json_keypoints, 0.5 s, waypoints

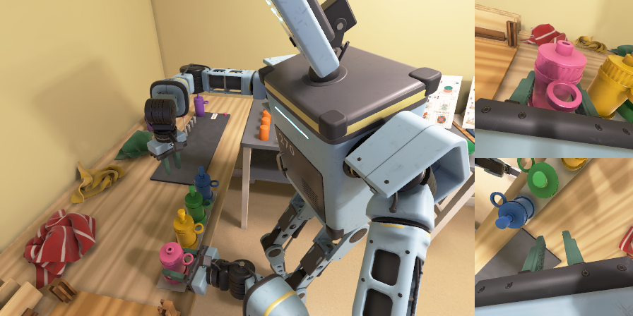R 452 -171 208, 1 1 -100, 85 52 1, 30. L 501 77 71, 78 -60 -17, -61 -80 -1, 57. Base. Camera 445 464 718, -26 -75 -61, -95 32 1
{"right": {"points": [451.2, -172.1, 327.6, 430.6, -184.6, 207.4, 473.3, -158.4, 207.8]}, "left": {"points": [406.8, 148.7, 91.5, 477.4, 46.4, 70.8, 524.3, 107.8, 71.2]}, "base": [0.0, 0.0, 0.000]}

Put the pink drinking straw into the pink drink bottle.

{"right": {"points": [412.5, -361.7, 321.4, 395.4, -378.1, 201.3, 429.9, -344.8, 201.4]}, "left": {"points": [406.7, 148.6, 91.6, 480.4, 50.2, 70.8, 521.3, 104.0, 71.3]}, "base": [0.1, 0.0, 0.000]}
